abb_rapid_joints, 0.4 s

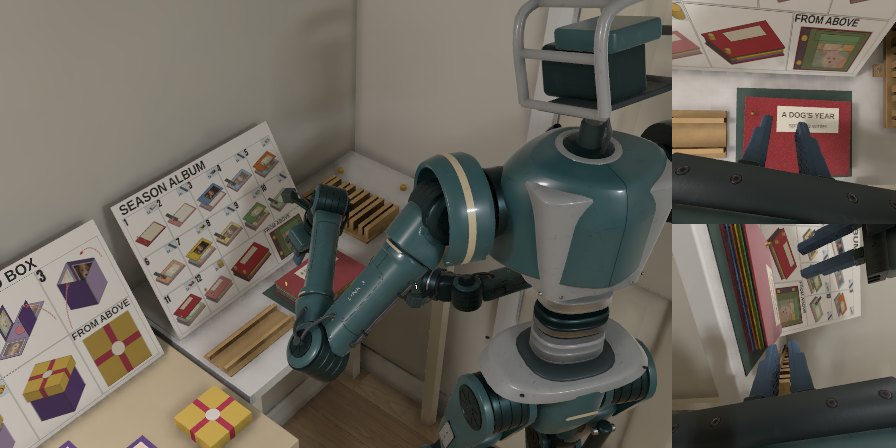R joints 26 -2 -95 85 -61 -50 -2, 326 239 54, 73 68 -10, 4 11 99, 12. L joints -18 44 15 133 -146 93 41, 350 390 97, 39 16 -91, 39 -92 1, 28. Torso joints 474. Base. Camera -867 652 1155, 76 -21 -62, -26 -96 0
T_ROB_R: MoveAbsJ [25.6,-1.8,-94.9,84.9,-60.8,-49.7,-1.5], vmax, fine, tool0;
T_ROB_R: g_MoveTo 12.0;
T_ROB_L: MoveAbsJ [-18.0,44.3,14.7,133.4,-146.0,93.3,41.3], vmax, fine, tool0;
T_ROB_L: g_MoveTo 27.8;
Set_torso [474.0];
Set_base [0.0,0.0,0.0];

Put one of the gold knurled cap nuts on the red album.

T_ROB_R: MoveAbsJ [27.5,-6.1,-94.9,82.6,-52.4,-51.1,-4.2], vmax, fine, tool0;
T_ROB_R: g_MoveTo 0.0;
T_ROB_L: MoveAbsJ [-0.7,45.8,-4.5,129.3,-147.7,95.7,45.6], vmax, fine, tool0;
